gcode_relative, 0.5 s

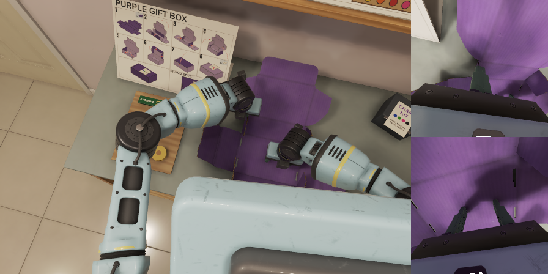R 508 -31 15, 0 0 -100, 4 -100 0, 60. L 627 119 79, 19 -19 -96, 0 -98 20, 0. Base. Camera 214 151 977, 31 8 -95, 27 -96 0

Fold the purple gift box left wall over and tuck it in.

T1 G91 G1 X0.0 Y0.0 Z0.0 A0.0 B0.0 C0.0 S59.9
T2 G91 G1 X-51.2 Y-1.8 Z7.9 A0.0 B-5.4 C0.0 S0.0
